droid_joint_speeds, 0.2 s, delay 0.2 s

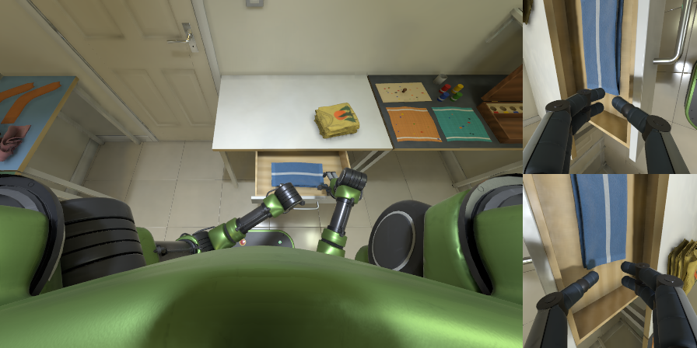R joints 23 -18 120 -1 -104 -25, 405 -322 806, 61 2 -79, 79 3 61, 31, tips 0 -24 146, 12 24 146, -12 23 146. L joints -60 -3 106 0 -103 52, 351 -104 809, 64 -9 -77, -76 11 -64, 10, tips 0 12 146, 12 -15 146, -12 -15 146. Torso joints 619. Base. Head 0 66. Camera 91 -1 1602, 41 0 -91, 0 -100 0

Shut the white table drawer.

[0.00, 0.00, 0.00, 0.00, 0.00, 0.00, 0.75, 0.000, 0.000, 0.000, 0.000, 0.000, 0.000, 0.000, 0.000, 0.000, -0.23, -0.11, -0.09, -0.07, 0.24, 0.23, 1.00, 0.000, 0.000, 0.000, 0.000, 0.014, 0.000, 0.000, 0.016, 0.000, 0.000, 0.000, 0.000, 0.00, 0.00, 0.00]
